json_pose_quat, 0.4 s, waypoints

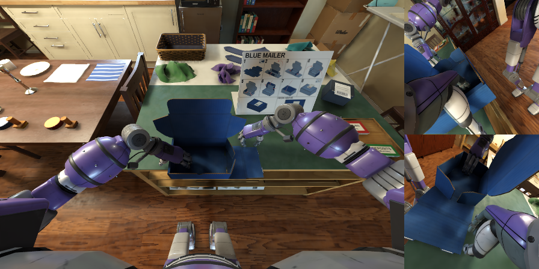R 406 -224 21, -4 -17 -99, 18 97 -17, 30, tips 15 24 124, 21 69 126, 4 69 126, -13 70 122. L 304 116 22, 0 8 -100, 3 100 8, 96, tips 15 13 123, 21 -106 124, 4 -108 125, -12 -107 121. Base. Head 0 57. Camera 101 0 577, 54 0 -84, 0 -100 0
{"right": {"position": [0.406, -0.224, 0.021], "rotation": [0.010, -0.091, -0.992, 0.086], "gripper": 0.030, "thumb": [0.015, 0.024, 0.124], "index": [0.021, 0.069, 0.126], "middle": [0.004, 0.069, 0.126], "ring": [-0.013, 0.070, 0.122]}, "left": {"position": [0.304, 0.116, 0.022], "rotation": [0.002, 0.016, 0.999, 0.038], "gripper": 0.096, "thumb": [0.015, 0.013, 0.123], "index": [0.021, -0.106, 0.124], "middle": [0.004, -0.108, 0.125], "ring": [-0.012, -0.107, 0.121]}, "base": [0.000, 0.000, 0.000], "head": [0.000, 0.999]}

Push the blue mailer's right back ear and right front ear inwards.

{"right": {"position": [0.399, -0.219, 0.052], "rotation": [0.045, -0.147, -0.987, 0.056], "gripper": 0.034, "thumb": [0.015, 0.022, 0.125], "index": [0.021, 0.071, 0.126], "middle": [0.004, 0.070, 0.126], "ring": [-0.013, 0.072, 0.122]}, "left": {"position": [0.325, 0.114, 0.025], "rotation": [0.032, -0.003, 0.999, 0.043], "thumb": [0.015, 0.012, 0.123]}}
